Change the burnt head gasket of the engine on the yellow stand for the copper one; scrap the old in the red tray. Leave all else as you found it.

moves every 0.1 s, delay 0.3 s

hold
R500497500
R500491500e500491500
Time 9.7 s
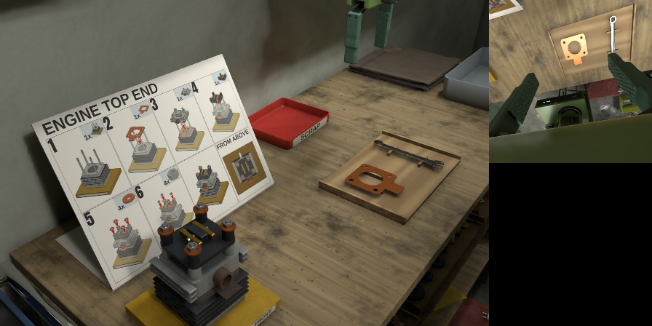C533 R559581477500600500565500576104e618471389

R500484500e499482501
R500483500e499480501
R500488500e500487501
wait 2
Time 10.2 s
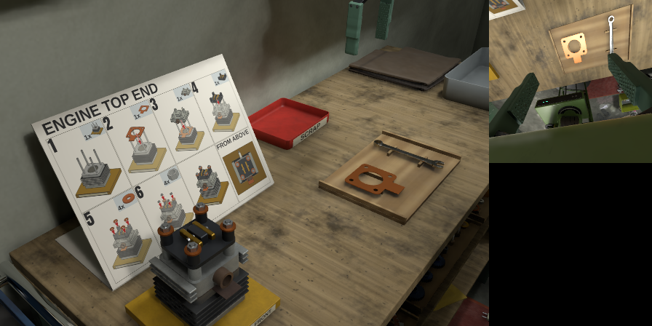C533 R559576477500600500565500576104e618467389

R496500495500505500500
R492500488500511500500
R487504479500519500500
R482509473500526500500
R479512469500530500500
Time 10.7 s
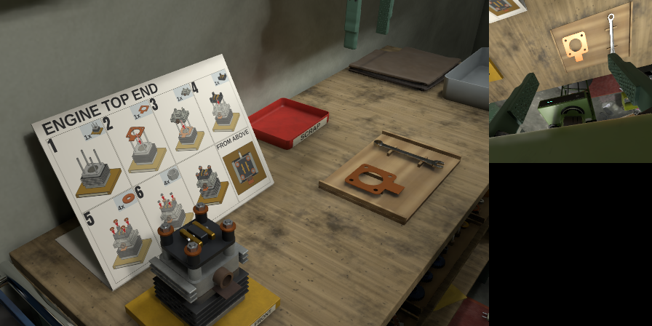C533 R557574475500600500569500572104e618464389

R478514467500531500500
R478515466500532501500
R478516466500532501500
R479515467500532500500
R479516468499531500500
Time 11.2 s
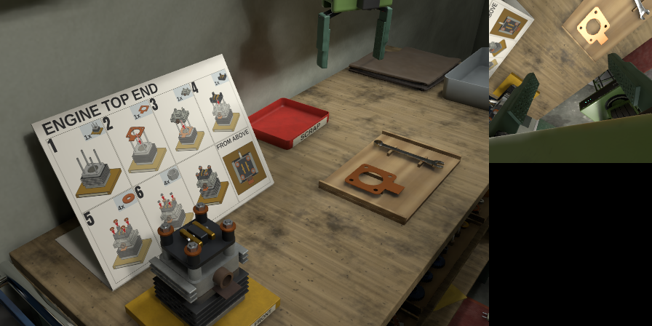C533 R547580459501600500596499528104e617463385

R479516469499531501500
R479517469500531501500
R479517468500531501500
R480518469499531500500
R482518472499529500500
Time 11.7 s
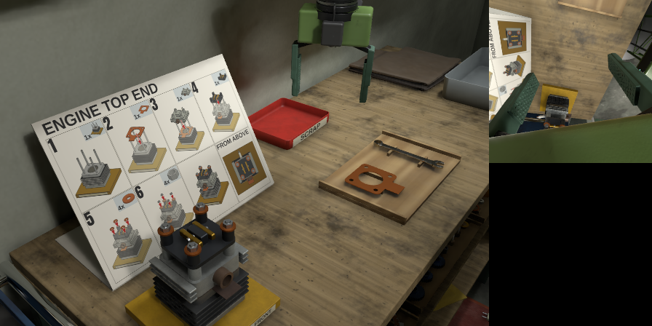C533 R535589442500600501595500469104e613463382

R485516479500523501500
R491511486500515501500
R496506493499508500500
R499502498499503500500
R500500500
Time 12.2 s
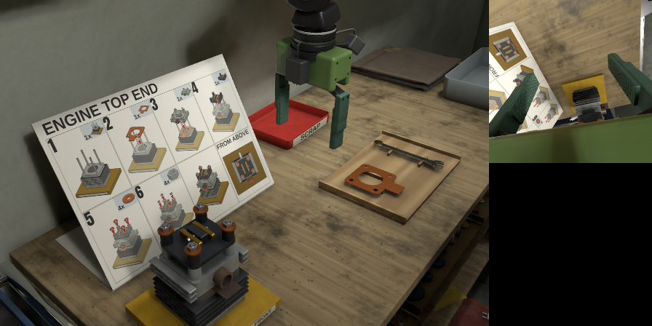C533 R526598427500600501568500426104e606464381

hold
hold
B500503499
B500509495
B500518491
